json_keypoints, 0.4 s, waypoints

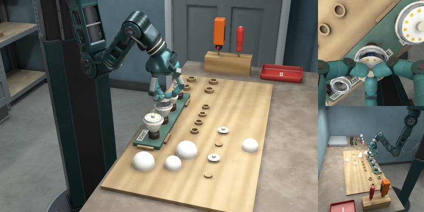R 362 155 110, 1 0 -100, -46 -89 0, 9, tips 0 -13 136, 11 6 136, -11 6 136. Base. Camera 1313 -286 642, -81 36 -47, 42 91 -3
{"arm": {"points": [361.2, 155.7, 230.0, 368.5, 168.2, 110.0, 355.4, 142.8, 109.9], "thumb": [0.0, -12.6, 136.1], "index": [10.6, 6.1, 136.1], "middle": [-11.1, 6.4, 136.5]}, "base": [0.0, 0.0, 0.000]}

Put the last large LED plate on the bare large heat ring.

{"arm": {"points": [361.8, 155.9, 223.8, 366.7, 164.3, 103.8, 357.5, 146.5, 103.8], "thumb": [0.0, -11.2, 135.0], "index": [8.8, 5.3, 134.8], "middle": [-8.3, 5.5, 134.9]}, "base": [-0.1, 0.0, 0.000]}
